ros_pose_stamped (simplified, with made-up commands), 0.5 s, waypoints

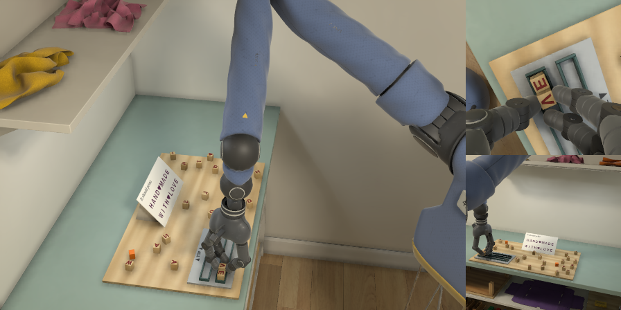R 573 -386 850, 8 -5 -100, 48 -87 8, 6, tips 0 -13 176, 15 19 178, -15 11 176. Base. Camera 1017 576 1920, -36 -74 -57, -90 43 1
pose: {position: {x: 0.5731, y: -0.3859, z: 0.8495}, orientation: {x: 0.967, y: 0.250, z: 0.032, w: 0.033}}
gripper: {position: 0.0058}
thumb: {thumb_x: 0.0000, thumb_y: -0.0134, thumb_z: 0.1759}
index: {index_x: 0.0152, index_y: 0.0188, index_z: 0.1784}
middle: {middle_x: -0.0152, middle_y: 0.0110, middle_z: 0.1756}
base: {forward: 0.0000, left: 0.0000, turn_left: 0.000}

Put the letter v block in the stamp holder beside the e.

pose: {position: {x: 0.5748, y: -0.3834, z: 0.8451}, orientation: {x: 0.967, y: 0.250, z: 0.033, w: 0.033}}
gripper: {position: 0.0000}
thumb: {thumb_x: 0.0000, thumb_y: -0.0079, thumb_z: 0.1736}
index: {index_x: 0.0152, index_y: 0.0079, index_z: 0.1745}
middle: {middle_x: -0.0152, middle_y: 0.0115, middle_z: 0.1762}
